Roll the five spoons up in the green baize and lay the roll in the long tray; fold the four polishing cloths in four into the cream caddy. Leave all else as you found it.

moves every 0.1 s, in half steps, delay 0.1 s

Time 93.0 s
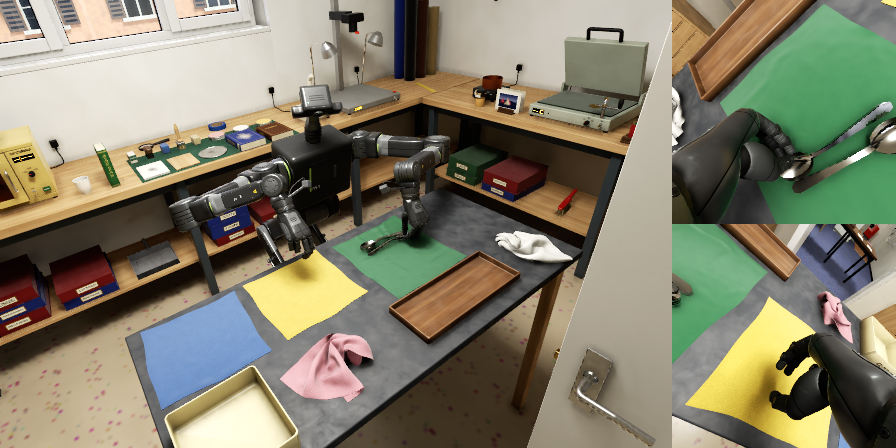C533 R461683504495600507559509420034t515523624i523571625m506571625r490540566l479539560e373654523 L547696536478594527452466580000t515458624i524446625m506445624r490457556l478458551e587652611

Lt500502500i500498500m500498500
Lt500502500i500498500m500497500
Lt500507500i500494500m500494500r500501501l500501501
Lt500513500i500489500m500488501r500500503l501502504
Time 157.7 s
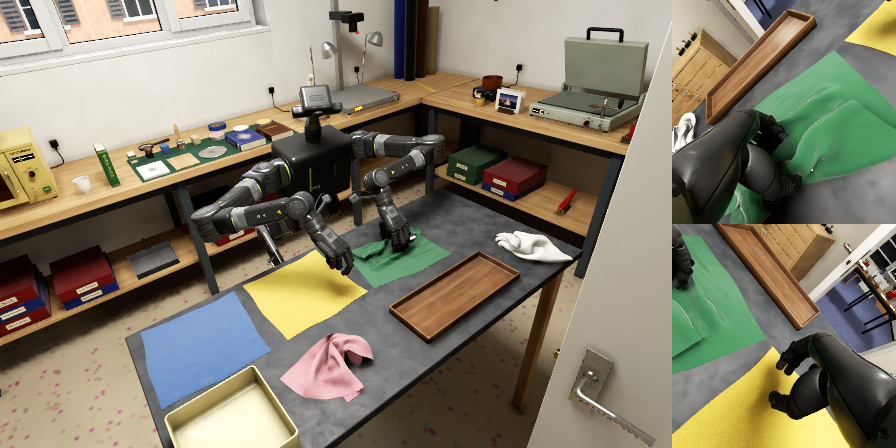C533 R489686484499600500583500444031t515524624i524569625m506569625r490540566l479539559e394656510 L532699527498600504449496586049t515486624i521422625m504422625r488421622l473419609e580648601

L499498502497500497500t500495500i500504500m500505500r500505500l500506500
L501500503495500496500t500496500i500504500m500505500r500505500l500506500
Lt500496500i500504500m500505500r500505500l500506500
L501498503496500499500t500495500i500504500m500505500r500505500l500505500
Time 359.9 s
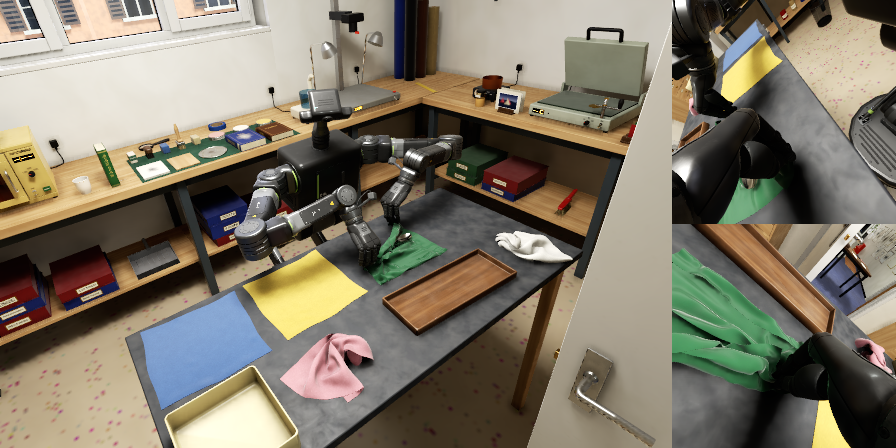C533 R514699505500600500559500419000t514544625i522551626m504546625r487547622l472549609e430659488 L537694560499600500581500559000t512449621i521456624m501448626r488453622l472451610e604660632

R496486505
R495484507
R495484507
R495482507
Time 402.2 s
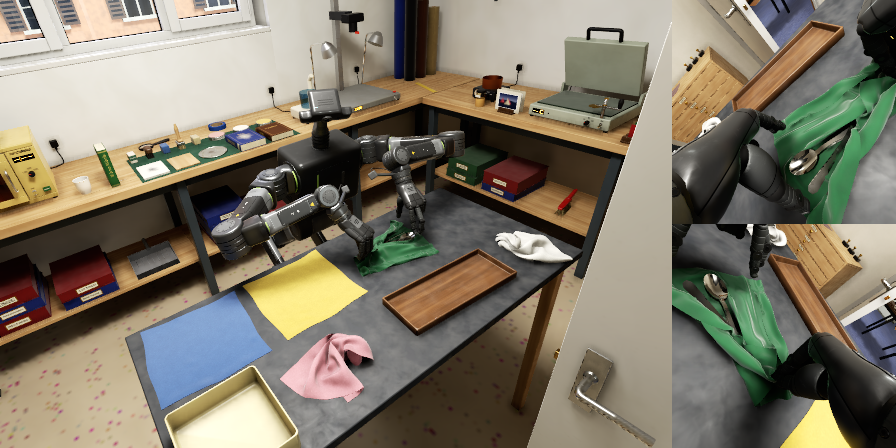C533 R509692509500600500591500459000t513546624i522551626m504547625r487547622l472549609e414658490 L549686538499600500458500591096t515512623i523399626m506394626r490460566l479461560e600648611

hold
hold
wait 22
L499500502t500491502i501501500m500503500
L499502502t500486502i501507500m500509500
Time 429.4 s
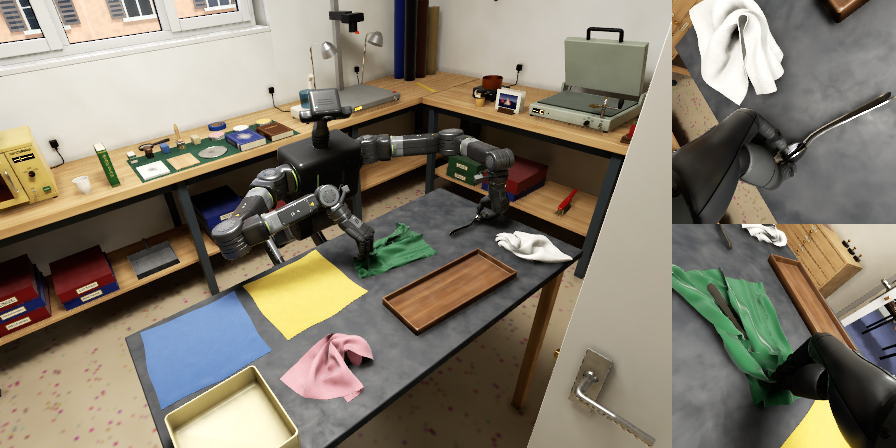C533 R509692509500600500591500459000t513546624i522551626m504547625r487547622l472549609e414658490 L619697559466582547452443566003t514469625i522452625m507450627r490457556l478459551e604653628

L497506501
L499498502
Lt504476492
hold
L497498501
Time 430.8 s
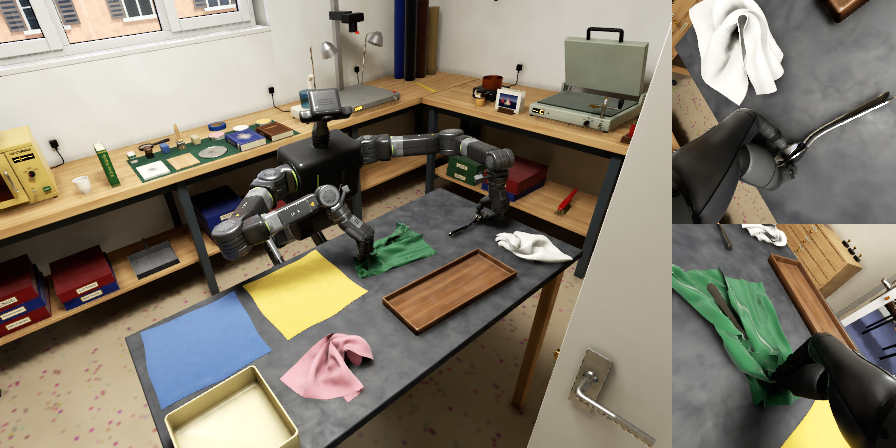C533 R509692509499600500591501459000t513546624i522551626m504547625r487547622l472549609e414658490 L619697559466582547452442566007t514471625i523451625m507448627r490457556l478459551e604653628

Lt501508499i500485501m500485499r500501502l501502503
Lt501511499i501483500m499482499r500502506l500502505
Lt501509500i501485500m499485499r500502504l500501504
Lt501503500i501490500m499492500r500503504l500501502
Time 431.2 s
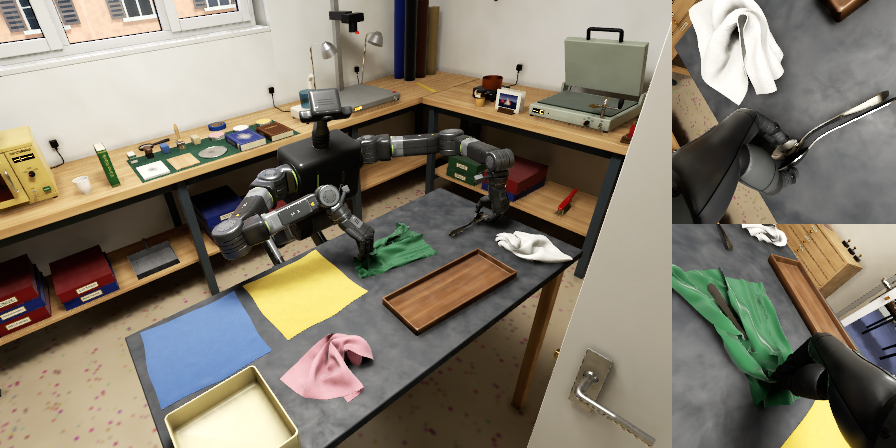C533 R509692509499600500591501459000t513546624i522551626m504547625r487547622l472549609e414658490 L619697559466582547452442566031t514480624i523435625m507432625r490459560l478461554e604653628

Lr500501505l500500502
hold
Lm500498500
Li500499500m500498500l501500502
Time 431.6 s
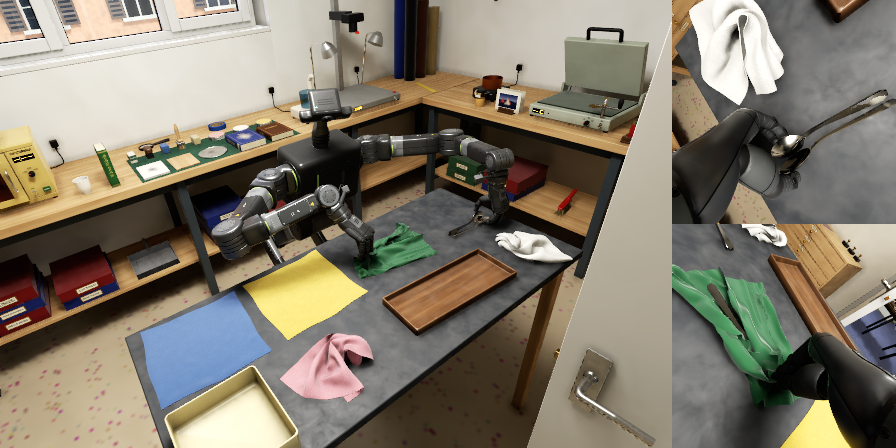C533 R509692509500600500591500459000t513546624i522551626m504547625r487547622l472549609e414658490 L619697559467582547452443566038t515481624i524429625m506429625r490460564l478461557e604653628

Lr500500501
Li500498500m500497500
Ll500500502
Lm500497501
Ll500500501
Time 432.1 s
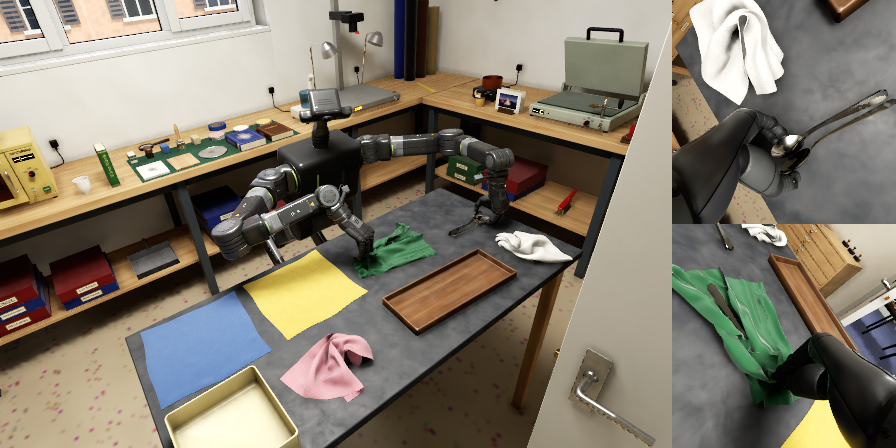C533 R509692509499600500591501459000t513546624i522551626m504547625r487547622l472549609e414658490 L619697559467582547452443566038t515481624i524428625m506428625r490460566l479461559e604653628

hold
L500498500498500499500
L500494500i500499501
L498490499496500499500
L497482501496500499500
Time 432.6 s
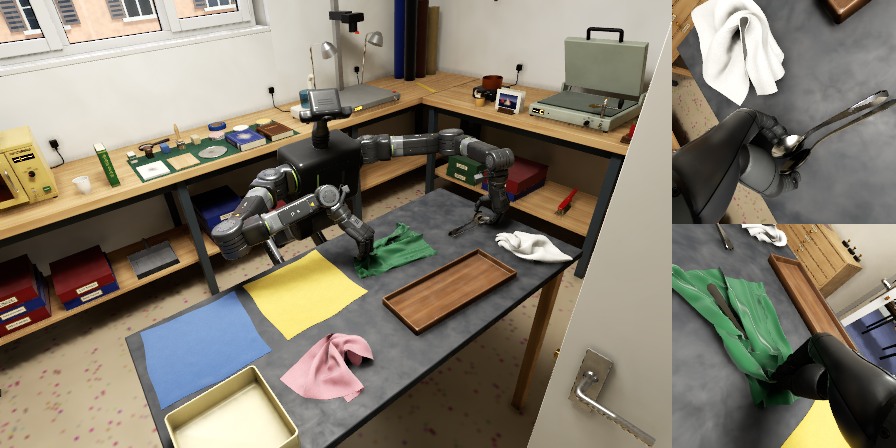C533 R509692509499600500591501459000t513546624i522551626m504547625r487547622l472549609e414658490 L619697559467582546452443567039t515481624i524427625m506427625r490460566l479461560e604653628

L497478501495500496500i500501500m500501500
L498474499493500495500t500499500
L496474499493500495500t500498500m500502499
L493472497491500495500
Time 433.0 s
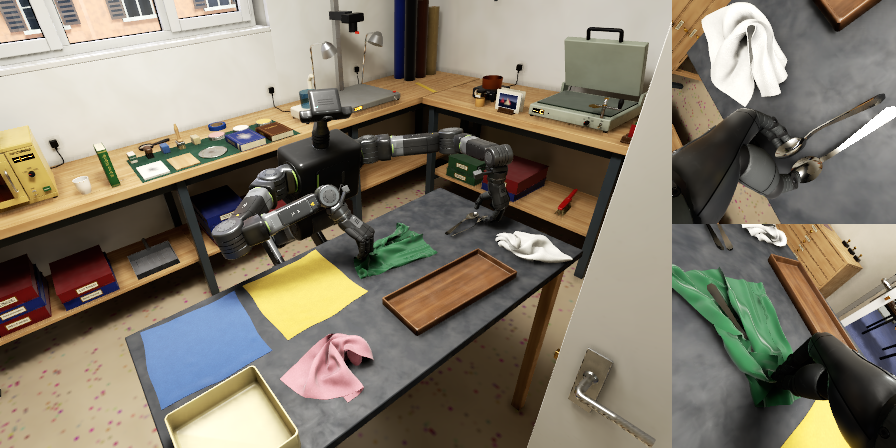C533 R509692509499600500591501459000t513546624i522551626m504547625r487547622l472549609e414658490 L619694558469585543450447568039t515481624i524427626m506426626r490460566l479461560e604652630

L480474497490500492500
L466474494486498491500
L450476492485500490500
L438478489483500487500
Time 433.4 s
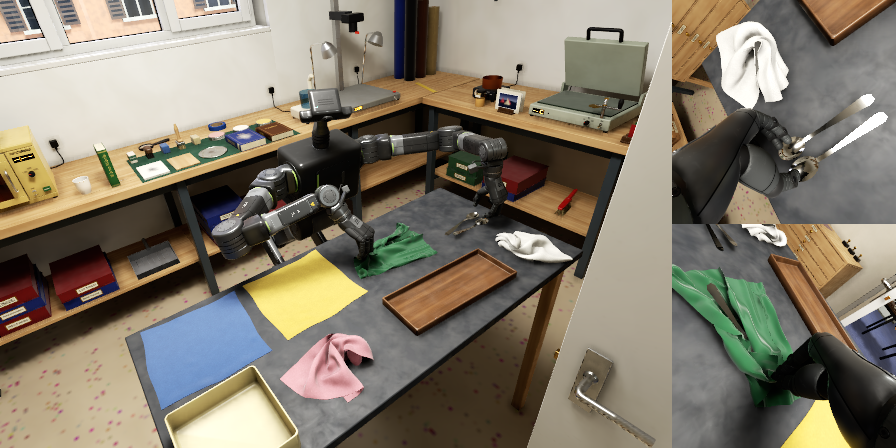C533 R509692509499600500591501459000t513546624i522551626m504547625r487547622l472549609e414658490 L615689557473590536447455572037t515479624i524427626m506428625r490460566l479461560e604651634

L432478487482500487500
L430478488480500486500
L430478488480500486500e498488516
L430480488482500487500e498486510
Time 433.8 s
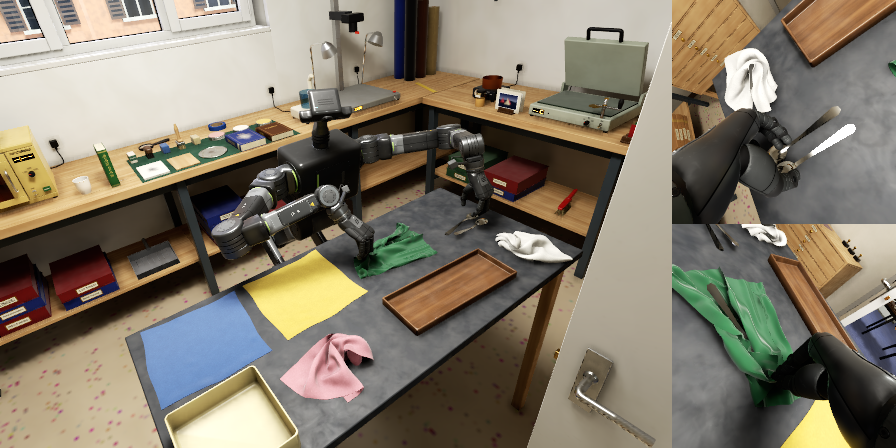C533 R509692509499600500591501459000t513546624i522551626m504547625r487547622l472549609e414658490 L602685554482596524444470577037t515479624i524427626m506428625r490460566l479461560e604650639

L431484489483500489500e499494502
L433490490486500491500e500498494
L435494491488500491500
L437498491490500492500
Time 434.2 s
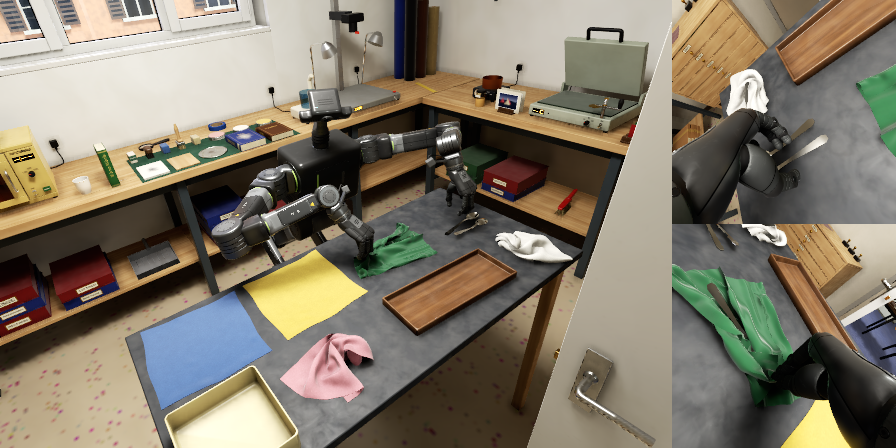C533 R509692509499600500591501459000t513546624i522551626m504547625r487547622l472549609e414658490 L591683552489598514442482580037t515479624i524427626m506428625r490460566l479461560e604649639

L438504494491500495500
L438504494493500495500
L439504492493500495500
L439504492493500495500
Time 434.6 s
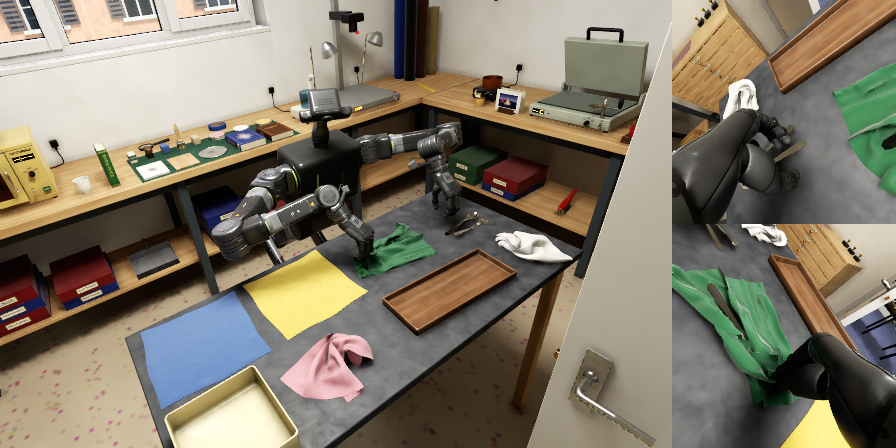C533 R509692509499600500591501459000t513546624i522551626m504547625r487547622l472549609e414658490 L578684550494600507441491580037t515479624i524427626m506428625r490460566l479461560e604648633

L441506493493500495500
L441504493493500495500
L445504494493500495500
L450504496493500495500e494492464
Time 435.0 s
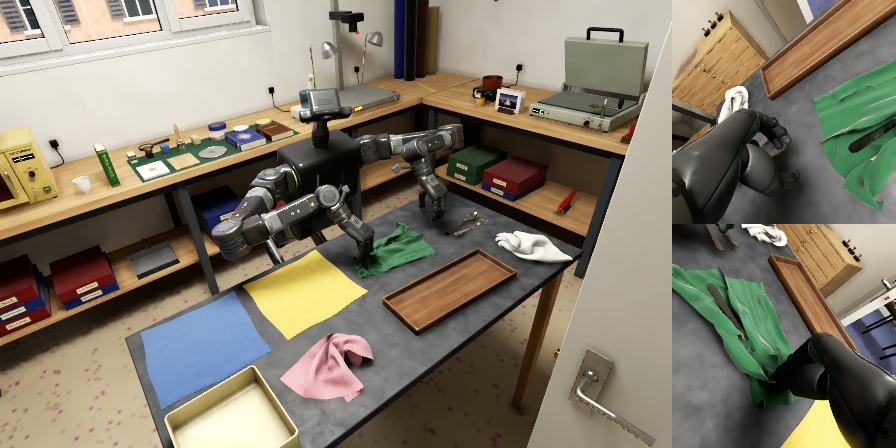C533 R509692509499600500591501459000t513546624i522551626m504547625r487547622l472549609e414658490 L568685548497600503441496581037t515479624i524427626m506428625r490460566l479461560e603648628

L463502497e495490473
L475500499496500499500
L487500500498500499500
L493500502
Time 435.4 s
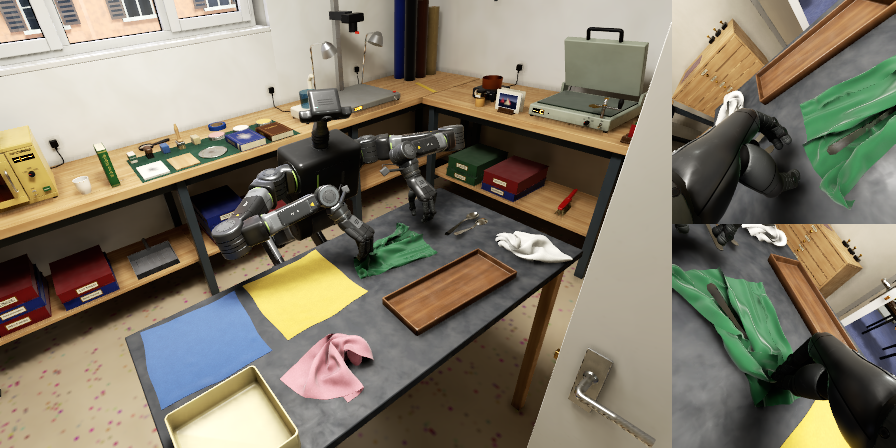C533 R509692509500600500591501459000t513546624i522551626m504547625r487547622l472549609e414658490 L560685547500600499441500581037t515479624i524427626m506428625r490460566l479461560e602646622

hold
hold
L496500499i500503499m500501500
L493502495t500496500i500507499m500504500
L486506491
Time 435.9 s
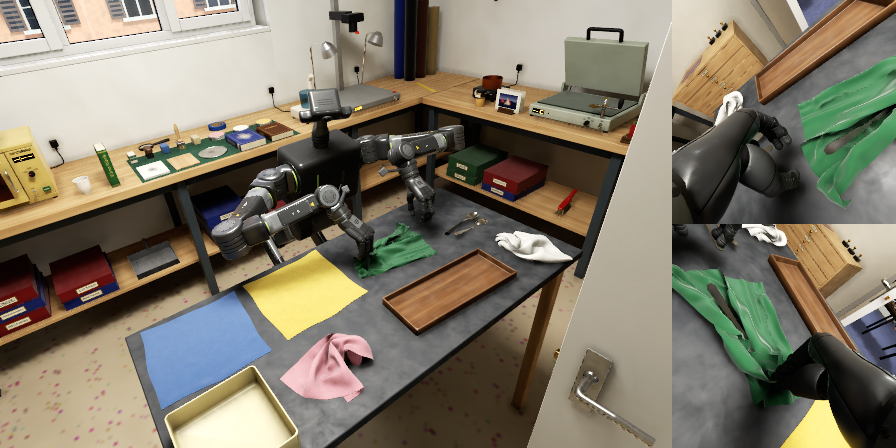C533 R509692509500600500591500459000t513546624i522551626m504547625r487547622l472549609e414658490 L559686547500600499441500581036t515479624i524429625m506428625r490460566l479461560e602647621

L480510486500498500500t500496500i500504500m500504500
L470514482t500496500m500503500
L467518479500496500500
L467518479t500497500i500502500
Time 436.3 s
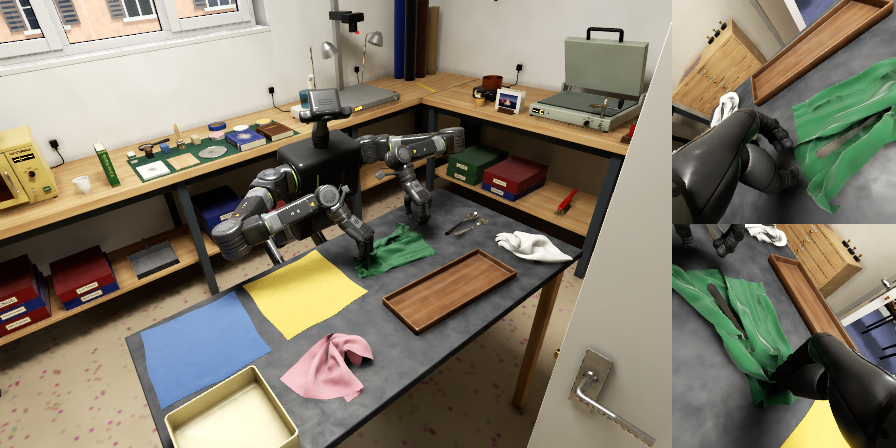C533 R509692509499600500591501459000t513546624i522551626m504547625r487547622l472549609e414658490 L556688544500600499440500580027t515475624i524434625m506432625r490460566l479461560e601647616

L469518480t500499500i500500501
L472516483500498500500t500496499i500502500m500502500
L478516485t500489497i499505498m500506498r500500498l500500498
L484514492t499500500i500499499m500500501r500499500l501500500
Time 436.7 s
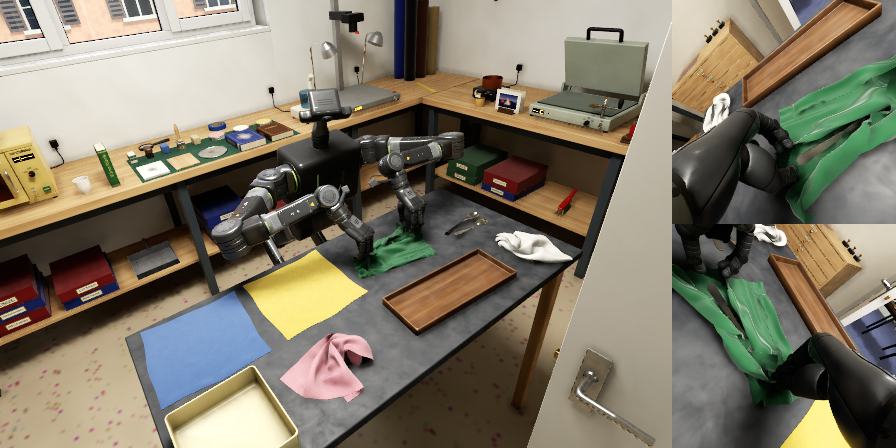C533 R509692509500600500591501459000t513546624i522551626m504547625r487547622l472549609e414658490 L549692540500600500439500579023t516472624i524435626m506434625r490460566l479461560e598648607

L491514496i500498500m500499501r500500501
L496512500r500500501l500500501
L499512502t500503501m500499500
L499512502e500500500
